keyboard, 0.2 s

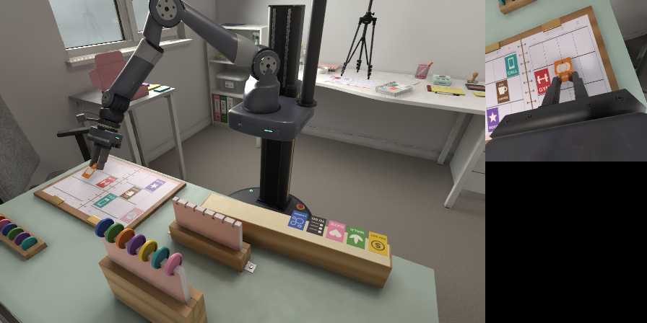R -493 464 725, -28 80 -53, -88 1 48, 26. Base. Camera 1293, -1 53 85, 100 1 0

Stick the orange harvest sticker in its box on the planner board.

> a10 f3 w6 k1 j1
